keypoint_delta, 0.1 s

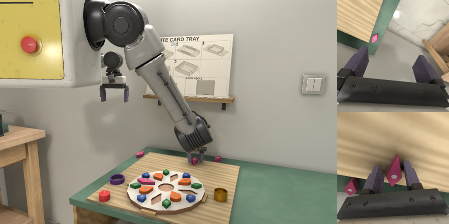R 133 412 1008, 0 100 0, -100 0 -7, 44. L -243 124 1010, 0 100 0, -100 0 6, 94. Base. Camera 1290, 0 18 98, 100 -1 0

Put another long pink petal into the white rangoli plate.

R500500500460500497540500503 L500500500
